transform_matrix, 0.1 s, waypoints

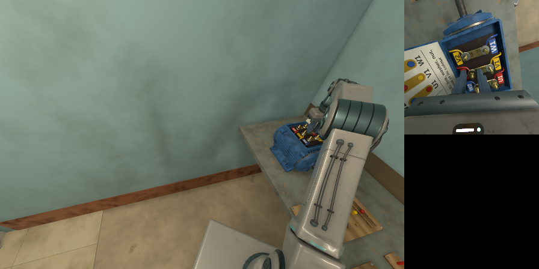R 704 -108 205, 0 0 -100, -38 92 0, 22. Base. Camera -3 180 748, 64 26 -73, 38 -92 0
matrix: -0.924 -0.383 -0.001 0.704 -0.383 0.924 0.001 -0.108 0.001 0.001 -1.000 0.205; gripper: 0.022
base: 0.000 0.000 0.000

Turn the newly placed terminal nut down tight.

matrix: -0.393 -0.920 -0.001 0.703 -0.920 0.393 -0.002 -0.108 0.002 0.000 -1.000 0.206
base: 0.000 0.000 0.001
